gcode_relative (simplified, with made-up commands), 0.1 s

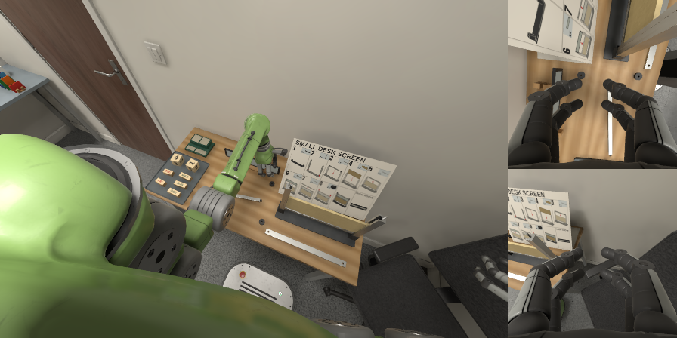R 386 -520 1102, 74 20 -64, 26 -97 -1, 25, tips 19 -21 146, 18 21 146, -18 20 147, -18 -21 146. L 529 141 945, 1 -24 -97, -99 -13 2, 30, tips 18 23 146, 18 -23 146, -18 -23 147, -18 23 146. Base. Camera 96 26 1659, 49 21 -85, 40 -92 0

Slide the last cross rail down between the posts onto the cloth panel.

T1 G91 G1 X0.0 Y0.0 Z0.0 A0.0 B0.0 C0.0 S25.6
T2 G91 G1 X-11.3 Y17.4 Z-12.6 A1.7 B0.2 C0.4 S30.2
